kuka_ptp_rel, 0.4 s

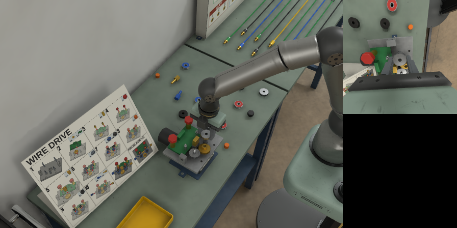R joints -46 20 -14 110 6 51 120, 422 263 139, 0 0 -100, -100 0 0, 36. Torso joints 482. Base. Camera 43 991 1249, 37 -51 -78, -82 -58 -1

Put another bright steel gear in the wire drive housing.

PTP_REL {A1 0.18, A2 0.71, A3 0.11, A4 0.52, A5 0.26, A6 -1.22, A7 -0.29}
GRIP(25.9)
